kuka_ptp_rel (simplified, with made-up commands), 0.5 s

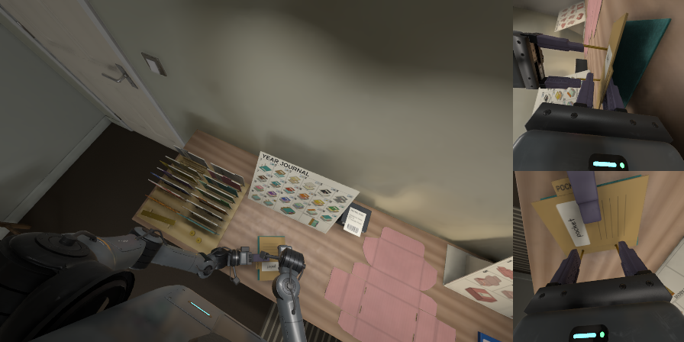R joints -23 5 -33 100 25 -76 69, 225 -88 76, -2 3 -100, 88 48 0, 71. L joints 1 18 -91 54 36 34 120, 193 -30 40, 47 -86 -21, -10 19 -98, 21. Torso joints 754. Base. Head 29 68. Camera 210 27 982, 33 18 -93, 48 -88 0

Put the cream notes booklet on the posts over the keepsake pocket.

R: PTP_REL {A1 0.08, A2 0.11, A3 0.21, A4 -0.09, A5 -0.93, A6 0.04, A7 0.76}
L: PTP_REL {A1 -1.21, A2 11.27, A3 -3.72, A4 10.55, A5 5.45, A6 0.47, A7 -1.10}
